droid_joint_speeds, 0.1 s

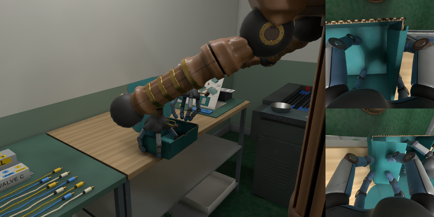R joints 59 67 -100 108 78 -73 0, 614 -185 121, -1 33 -94, 67 70 24, 57, tips 0 -35 179, 42 0 178, 0 42 178, -35 0 179. L joints 30 59 -99 94 58 -85 22, 619 37 22, 0 1 -100, -70 71 1, 127, tips 0 69 179, 79 0 179, 0 -78 179, -68 0 179. Torso joints 463. Base. Camera -147 939 642, 59 -73 -33, -78 -62 -1

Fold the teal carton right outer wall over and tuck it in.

[0.02, -0.06, -0.01, -0.05, 0.02, 0.03, -0.07, 0.55, 0.000, -0.056, 0.000, 0.065, 0.000, -0.011, -0.001, 0.066, -0.011, -0.055, 0.000, 0.000, 0.00, 0.00, 0.00, 0.00, 0.00, 0.00, 0.00, 0.36, 0.000, 0.000, 0.000, 0.000, 0.000, 0.000, 0.000, 0.000, 0.000, 0.000, 0.000, 0.000, 0.000, 0.000, 0.000, 0.00]
